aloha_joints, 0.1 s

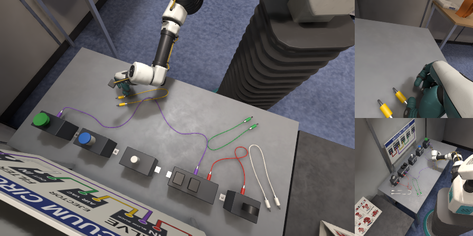R joints -24 65 68 31 -70 148, 168 -788 39, 21 -27 -94, -81 -59 -1, 13, tips 18 27 107, 17 67 108, 6 43 74, -10 40 66, -21 39 60. Torso joints 449. Base. Camera 567 -541 718, -35 2 -94, 3 100 0
[-0.425, 1.129, 1.191, 0.550, -1.223, 2.578, 0.13, 0.018, 0.027, 0.107, 0.017, 0.067, 0.108, 0.006, 0.043, 0.074, -0.010, 0.040, 0.066, -0.021, 0.039, 0.060, 0.449, 0.000, 0.000, 0.000]

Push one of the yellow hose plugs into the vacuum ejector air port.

[-0.187, 0.989, 0.984, 0.378, -1.186, 2.397, 0.15, 0.018, 0.025, 0.107, 0.017, 0.068, 0.108, 0.006, 0.043, 0.074, -0.010, 0.040, 0.066, -0.021, 0.039, 0.059, 0.449, 0.000, 0.000, 0.000]
